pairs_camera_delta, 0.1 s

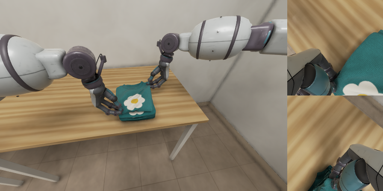R 38 -75 611, -74 59 33, 64 46 61, 0, tips 20 52 151, 32 67 154, 6 68 154. L -114 63 470, 71 54 46, 71 -51 -49, 0, tips 15 -57 150, 29 -69 156, 5 -64 153. Base. Head -10 42. Camera 1248, 0 -74 -67

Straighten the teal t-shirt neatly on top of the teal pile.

R: position x=+2 y=+0 z=+0 thumb thumb_x=+5 thumb_y=+28 thumb_z=-12 index index_x=-3 index_y=-19 index_z=-8 middle middle_x=+0 middle_y=-9 middle_z=-4 | L: position x=+0 y=+0 z=+1 thumb thumb_x=+10 thumb_y=-24 thumb_z=-11 index index_x=+0 index_y=+25 index_z=-11 middle middle_x=+2 middle_y=+9 middle_z=-5
